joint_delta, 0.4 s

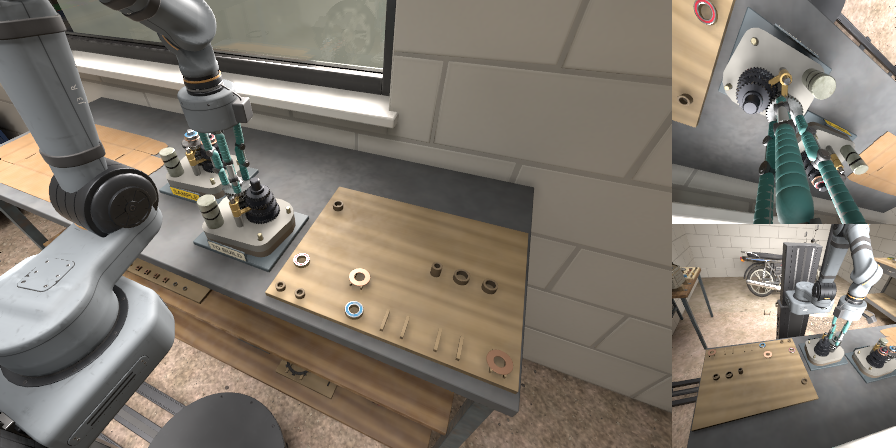R joints -12 16 -1 130 -16 60 87, 446 19 131, -1 0 -100, -96 28 1, 37. Torso joints 722. Base. Camera 26 -444 557, 63 33 -70, 43 -90 -4

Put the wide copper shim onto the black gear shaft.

R525487458428456642438530 B500500500
